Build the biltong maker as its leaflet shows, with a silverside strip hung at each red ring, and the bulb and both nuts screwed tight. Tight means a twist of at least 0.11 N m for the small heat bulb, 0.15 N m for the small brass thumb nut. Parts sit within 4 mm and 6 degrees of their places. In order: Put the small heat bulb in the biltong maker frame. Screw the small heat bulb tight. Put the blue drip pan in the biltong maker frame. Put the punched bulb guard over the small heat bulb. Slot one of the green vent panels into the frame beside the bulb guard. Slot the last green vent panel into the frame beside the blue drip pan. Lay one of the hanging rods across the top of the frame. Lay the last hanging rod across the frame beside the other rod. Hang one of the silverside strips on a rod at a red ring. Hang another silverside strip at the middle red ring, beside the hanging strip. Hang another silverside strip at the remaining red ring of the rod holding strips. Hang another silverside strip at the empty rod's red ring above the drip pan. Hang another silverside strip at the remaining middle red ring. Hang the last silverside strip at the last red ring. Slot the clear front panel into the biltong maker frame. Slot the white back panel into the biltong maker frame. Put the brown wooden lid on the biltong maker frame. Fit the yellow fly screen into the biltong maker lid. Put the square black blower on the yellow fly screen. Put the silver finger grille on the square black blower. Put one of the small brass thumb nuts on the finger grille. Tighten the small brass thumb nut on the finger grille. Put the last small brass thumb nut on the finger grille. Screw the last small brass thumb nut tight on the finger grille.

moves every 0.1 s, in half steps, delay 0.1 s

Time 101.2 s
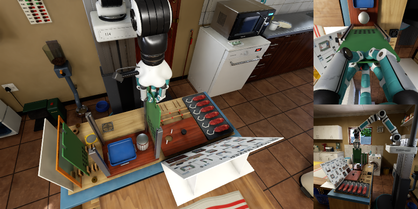C550 R496596337505600505556493582003t500486645i512494646m505506649r495506647l492497647e460481414

R498586504
R496572502
R496550502t499518489m475464459
R496530502
R496512502
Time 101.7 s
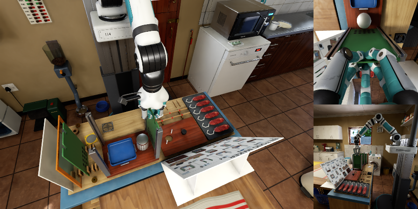C550 R496618337505600505556493582003t500486645i512494646m505506649r495506647l492497647e464489406

hold
hold
R498500502t500509495i487510491m485479482r512484486l522504484
Rt500499500i499500500m500499500r500499500l501500500
R500500504i501500500m501501499r500500499l499500500
R502500504r501500499
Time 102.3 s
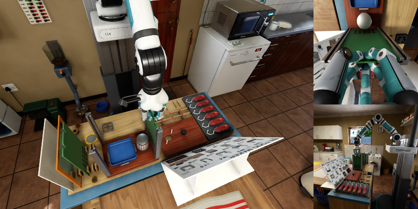C550 R496620337505600505556493582006t500485646i512493646m505507649r494508648l491497647e464490405

R504492502t500500499i501501500m501500498r501499499
R502480502t500499500i501501500r501499499l500499499
R502468502t500496500i505500500m502502499r498502499l497498499
R500460504t500491500i509500499m505507499r495507499l490497499
R498456504t500487500i513500499m508512499r492510499l488496500
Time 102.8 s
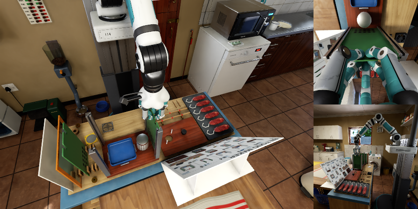C550 R497615337505600505557493582014t500480646i517492647m508509648r492511648l488496647e464487407

R498458502t500491500i509500500l490497500
R498474500t500498500i503500500
Rt500503501i499500501m501502500
R496498502t500504500
Rt500503500
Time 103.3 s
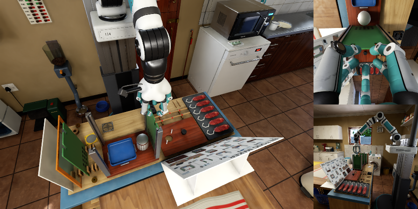C550 R498609337505600505556493582036t500472646i525492646m515520647r485520647l477492647e463485410

R492498501t500501500m501501500r500501500l498500500
R468498494
R441498485l499500500
R416498476498498502500
R400496473
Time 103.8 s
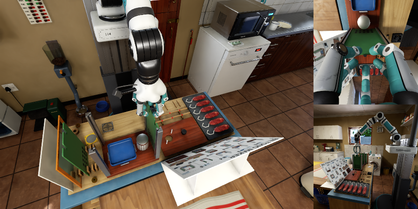C550 R492609336505600505556493582036t500474647i524492647m515521647r485521647l475492647e460485409

R396496474498500502500
R396496474498500502500
R396496472
R396496472498498504500
R396498472
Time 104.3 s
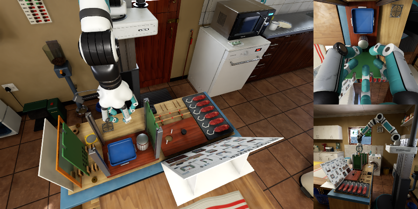C550 R465608328504600503556495583036t500474647i524492647m516521647r485521647l475492647e449484407

R398498474498500504500
R398498474498500504500
R402498475
R414498478498498502500
R427498484
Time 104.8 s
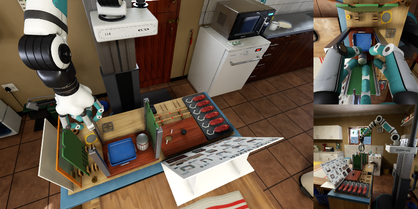C550 R438608320501600502555498583036t500474647i524492647m516521647r485521647l475492647e439487403

R447496488498500502500
R465498492
R482498496
hold
hold
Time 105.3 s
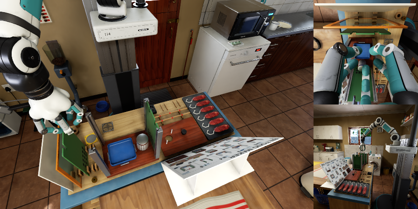C550 R425608317501600501555499584036t500474647i524492647m516521647r485521647l475492647e434489401

R502498504
R498504502
R479530494
R461560488
R463572488498500500500
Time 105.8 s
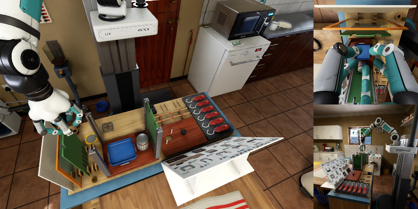C550 R424610316500600501555499584036t500474647i524492647m516521647r485521647l475492647e433491400

R475564493
R488548499
R498534504i501499500
R503534508502500500500t500496502i503496501
Rt500494503i505495502
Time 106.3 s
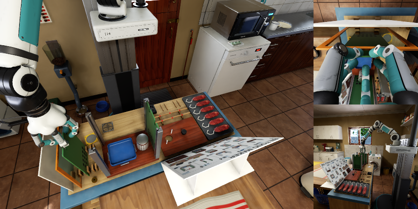C550 R418622313500600498555502584033t500479644i521496645m516521647r485521647l475492647e430498394

Rt500492505i506493504
Rt500491506i507492504
R501528510t500490506i507491504
R499520508t500489507i508490505
R499510506t500488507i509490505
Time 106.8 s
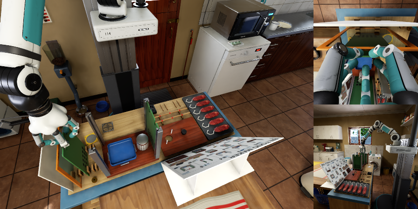C550 R418622313498600497555503584033t500478644i521495644m516521647r485521647l475492647e430498394

R499504506t500488506i510492504
R500502504i510494504
R496504502
R494504501i505499502
R492506501i503500501
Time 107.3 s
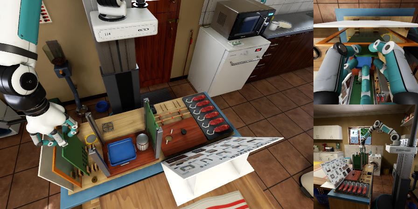C550 R417621313499600499555501584039t500470649i528486648m516521647r485521647l475492647e430498394

R490506501t500497501i501501501
R490506501t500498500i501502500
R490504503t500499500i500503500
R494500503i499504499
R497492506t500500499i500505500
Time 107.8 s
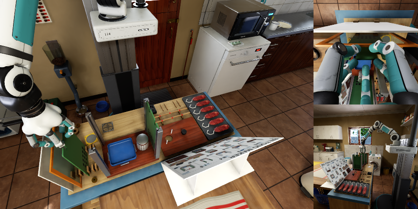C550 R415621312499600499555501584039t500470648i527488648m516521647r485521647l475492647e429498394

R505488509t500501499i499505499
R513488510t500503499i498502499
R517492510t500503499
R517496508i498500499
hold
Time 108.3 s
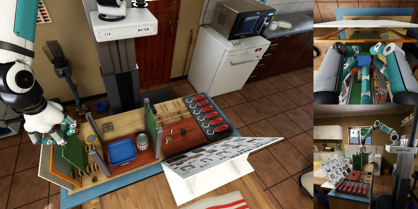C550 R417620313500600500555500584037t500473647i526492647m516521647r485521647l475492647e429497395

R504498504t500501500i499500500
hold
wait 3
R502498502
R504498502
hold
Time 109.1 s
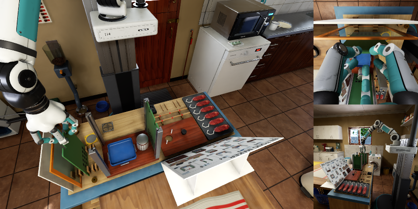C550 R418619314500600500555500584036t500474647i525492647m516521647r485521647l475492647e430496395

hold
hold
R498516502
R498534502
R498536502
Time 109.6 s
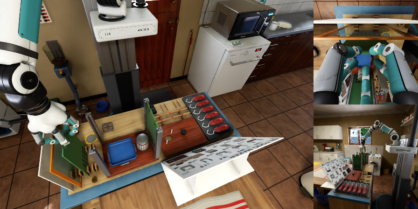C550 R418622314500600500555500584036t500474647i525492647m516521647r485521647l475492647e430497395

R498524502
R500510504
hold
Ri501498500
hold
R500500502t500502500i499499501m498498500r502498500l502500500
R502500502t500506500i496501501m496495500r503495500l505501500
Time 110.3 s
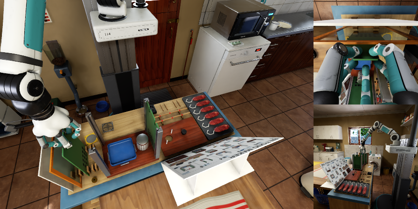C550 R418626314500600500555500584035t500474647i523493646m515521647r485521647l476492647e430500393

R504500502r503495500
R506498505t500506500i494502500m496495500r504495500l505502500
R507498507t500506500i494502500m496495500r504495500l505502500
R508496505t500506500i494502500m496495500r504495500l505502500
R506498505t500506499i494502499m496494499r504494499l505502499
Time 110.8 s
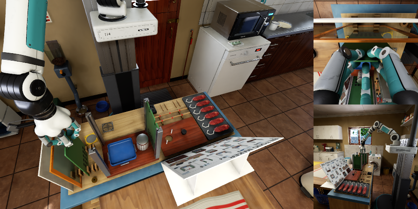C550 R420627314500600500555500584019t500483647i517495647m510514648r490514648l482494647e430499393

R504498504t500502499i494502499m496494499r504494499l506502499
R504498504t500500499i498500499m496494499r504495499l506501500
Rm496493499r504495500
Rm495492501r505494502l506501500
Rm495492500l507502499
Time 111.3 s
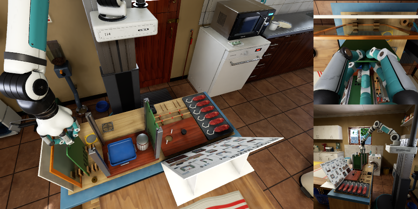C550 R421627315500600500555500584010t500484647i514494647m507510649r494508649l487496648e431499393

Rl509503500
Rt500502499i497502498m495492496r505494496l510503499
R500496502t500511494i484507491m486481487r513483488l517506488
R500484502500500498500t500520487i473511480m478471474r521472475l529510474
R500466502t500526482i466513472m473465464r524467466l535513464
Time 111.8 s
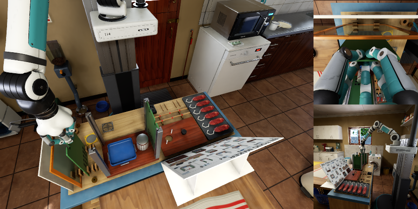C550 R421626315500600500555500584003t500484647i513493647m507507651r498502649l490495650e431499393

R502440502503502494500t500525483i468514473r522471468l535513467
R506418505505504492500t500524484r522471469
R512402503505504492500i470514475
R522398502
R530398503
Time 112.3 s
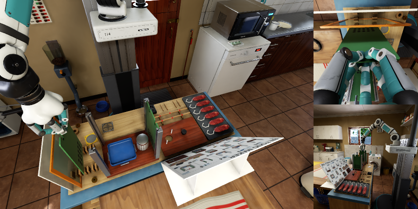C550 R422607315506600503557495582000t500486645i511493646m506506651r498501648l490496648e431492399

R534398504
R534398504
R532398504t500522485i471515475
R532400506
R532400506
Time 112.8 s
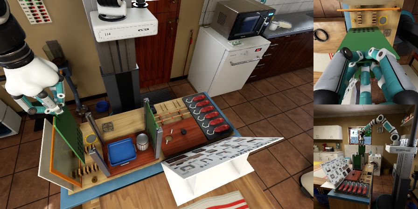C550 R431581315505600503557495582000t500486645i511493646m506506651r498501648l490496648e435483408

R530400501500500502500
R526402499i471516475r521470468
R524416501
R522434502
R521462506500500498500i472517476l535511468
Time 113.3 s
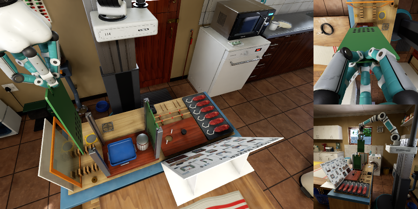C550 R439557315504600502557495582000t500486645i511493646m506506651r498501648l490496648e439478414

R523484511502500496500
R515496510
hold
hold
hold
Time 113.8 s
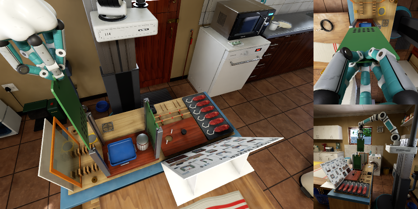C550 R443554316506600504557494582000t500486645i511493646m506506651r498501648l490496648e440477415

Rt500522486i473518476r521469467l536512467
hold
hold
R500498504502502498500
R500498504504506498500
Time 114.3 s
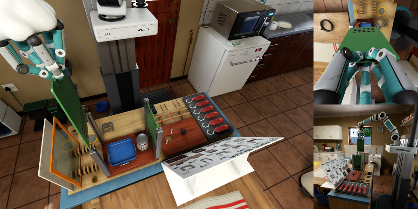C550 R443554316506600504557493582000t500486646i511493646m506506651r498501648l490496648e440477415

R500500504504504498500t500521486i473519476m474466464l536511467
hold
hold
R498496502
Ri474520477
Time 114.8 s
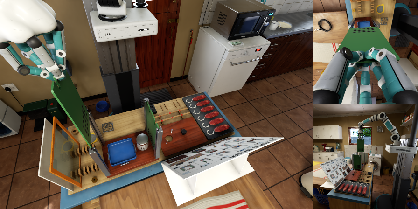C550 R443554317507600506558491581000t500486646i511494646m506506651r498501648l490496648e440478414

hold
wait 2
R500498504t499521487r521468466l536511466
R500502504
R500506502
R498508502t499520487i475521477m474465462l535512469
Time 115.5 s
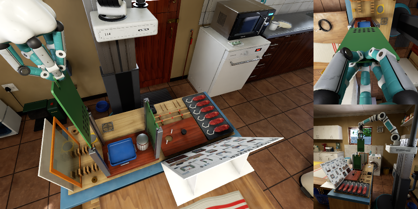C550 R443554317507600506558491581000t500486646i512494646m506506651r498501648l490496648e440478414

R498508502
R498508504
R500508504
R500508504t499520487r521467465
R500506502
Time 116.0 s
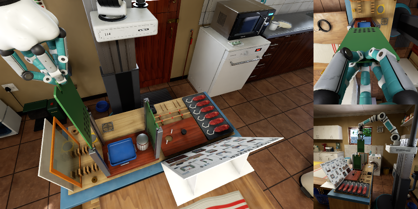C550 R443557316507600506558491581000t500486646i512494646m506506650r498501648l490496648e440479414

R498496504
R498496504
hold
Ri476522478m474464462
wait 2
R500500502
R500504502t499520488m473464461r521466464
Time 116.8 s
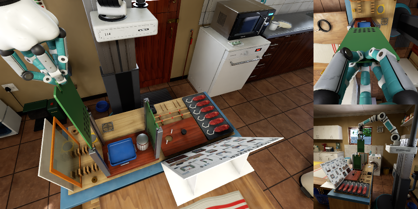C550 R443557316507600506558491581000t500486646i512494646m506506650r498501648l490496648e440479413

R500506504
hold
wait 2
Rt499519487i477523478l535511468
R498500502
R498518502
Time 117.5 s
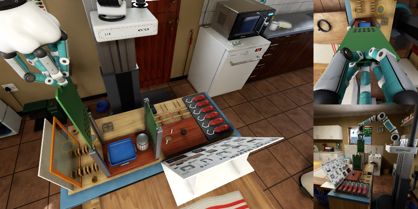C550 R443558317507600506558491581000t500486646i512494646m506506650r498501648l490496648e440479413

R500542502
R500568502t499519488i477524478r521466463
R500586502
R500596504500500500500
R500600504
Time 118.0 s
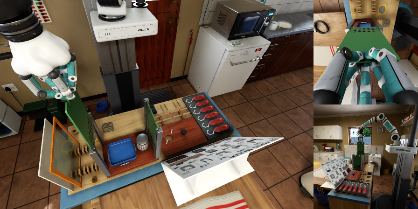C550 R443572316507600507558491581000t500486646i512494646m506506650r498501648l490496648e440481410

R500602504
R498600504
R498600504t499518489i478525479l536511468
R500598504
R500588502
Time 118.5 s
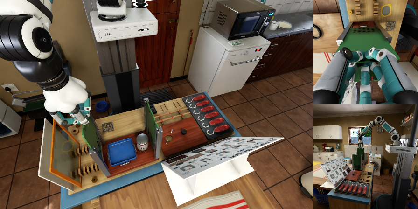C550 R443600317507600507558490581000t500486646i512494646m506506650r498501648l490496648e439488402

R500574502
R500554504
R500534504t499518489i477524479m473463460r521465462l535512469
R500514504t499519489l535511468
Rt499518489l535512469
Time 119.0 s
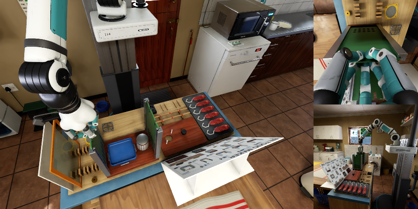C550 R443618317507600507558491581000t500486646i512494646m506506650r498501648l490496648e439495395

hold
hold
R502496502t499515491i480520483m477468470r519471471l529510476
R504498502t500506497i492506495m490486491r507487491l512504493
Rt500499500i500500501m500500499r500500499l500499500
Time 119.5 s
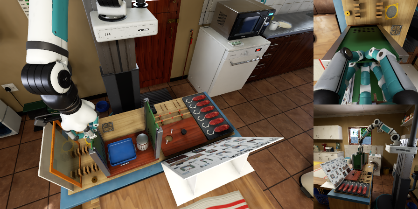C550 R443619317507600506558491581001t500486646i512494646m506506651r498501648l490496648e439496395

R504496504i501500500m500501498r499501499
R506488505t500500499m500500497r498502498l501500499
R506478505t500500499i501502499m500500498r499502498l501500499
R506468505t500500499i501502499m500501499r498503499l499500499
R504460504t500496499i505501498m502505498r495508500l495499498
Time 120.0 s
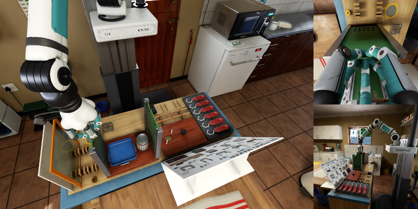C550 R444616317507600506558491581008t500481647i516491648m509509650r497503646l487494649e440495396

R504454504t500492499i508501498m505509498r491513501l491498498
R500458504t500491500i509500499m506510498r489515501l490498499
R498474502t500495500i505500500
Rt500500501i502500501r495507501l496499500
Ri500500501
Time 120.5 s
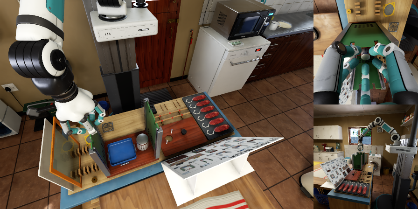C550 R444607317507600506558491581034t500472646i524492646m514519647r486518646l477492647e440490400

R500498502t500502500
hold
Rt500492503i512496504m505508503r495508503l487496504
Rt500471506i542486505m517524506r482525506l461487505
R498498502t500448503i563480497m528539503r474536504l438480497
Rt500450497i567478484m529540498r473538499l428477480
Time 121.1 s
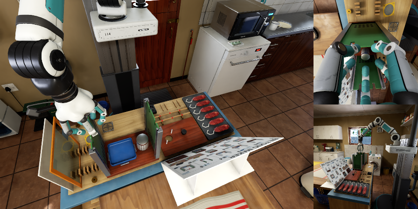C550 R444607317507600506558491581056t500463651i538487651m521529651r479529650l462487651e440490400

Rt500466494m523531494r477532494
Rt500484495
Ri512496491l489496491
Ri510497492
Rm500501499l497499497
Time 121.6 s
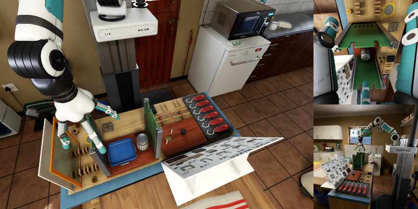C550 R444607317507600506558491581158t500410647i606466635m553572647r448572647l390464632e440491399

R502498504t500505500m499499500r501499500
R511498511500508502500t500509500m497496500r503496500
R520496520502516502500t500511500m495494500r505493500
R529494529502522502500t500510500m494492500r506492500
R534494534502526502500t500508500m494492499r506492499
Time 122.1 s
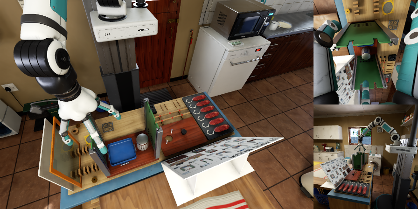C550 R446607319507600507563491577151t500419647i613463629m550568647r450568647l387463629e441489401

R540496539502530502500t500506500m494492499r506492499
R542494539502534500500t500504500m494492500r506492500
R544494539502534500500t500504500m494492500r506492500
R542494541502534502500t500506500m494491500r506491500
R544496541502534502500t500507500m494491500r507491500
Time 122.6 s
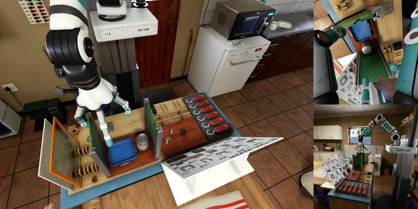C550 R457606328507600506582491556123t500429647i613463629m540555647r460555647l387463629e445484407

R544496541502534502500t500508500m494491500r507491500
R541498543502534502500t500508500m493491500r507491500
R539500543502534502500t500508500m493490500r507490500
R539500543502534502500t500508500m493490500r507490500
R539502543502534502500t500508500m493490500r507490500
